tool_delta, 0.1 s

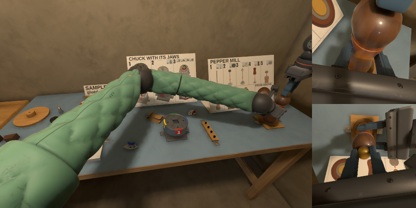R 592 317 519, 0 100 0, -91 0 -41, 24. L 592 422 520, 81 46 35, 39 0 -92, 43. Base. Head 12 36. Camera 1351, 0 59 81, 100 1 0

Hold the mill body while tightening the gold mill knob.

R500501501500500558476 L494500503500499500490 B500500500
